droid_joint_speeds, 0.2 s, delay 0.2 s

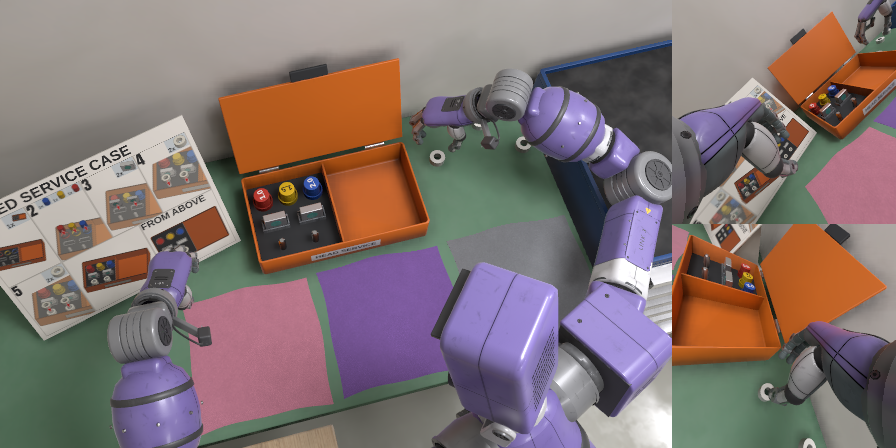R joints 114 67 -59 98 87 -75 3, 564 -296 96, 0 0 -100, 89 46 0, 49, tips 15 15 124, 24 79 126, 7 79 125, -10 40 66. L joints 143 61 -82 86 108 -68 -13, 590 258 203, 13 -12 -98, -75 64 -18, 37, tips 15 -20 124, 21 -73 126, 4 -73 125, -12 -73 121. Torso joints 308. Base. Camera 114 297 1300, 33 -25 -91, -64 -77 -3

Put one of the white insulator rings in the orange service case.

[0.11, 0.09, -0.34, 0.05, 0.04, 0.26, -0.01, 0.49, 0.000, 0.000, 0.000, 0.000, 0.000, 0.000, 0.000, 0.000, 0.000, 0.000, 0.000, 0.000, 0.06, -0.01, 0.02, -0.01, 0.00, -0.05, 0.02, 0.61, 0.000, 0.000, 0.000, 0.000, 0.000, 0.000, 0.000, 0.000, 0.000, 0.000, 0.000, 0.000, -0.022, 0.000, 0.000, 0.00]
